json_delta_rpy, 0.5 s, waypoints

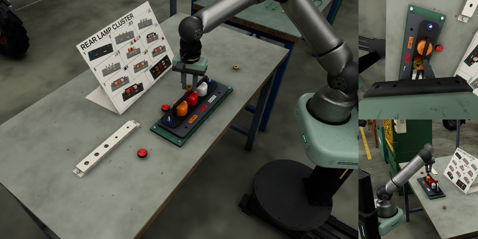R 584 39 146, -1 0 -100, 97 -23 -1, 27. Base. Camera 566 834 810, 5 -69 -73, -100 -7 1

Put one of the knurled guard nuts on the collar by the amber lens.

{"arm": {"position": {"x": 62.9, "y": 71.5, "z": -37.2}, "rotation": {"roll": 0.1, "pitch": -0.1, "yaw": 32.1}, "grip": 0.15}, "base": {"forward": -0.2, "left": 0.1, "turn_left": 0.0}}
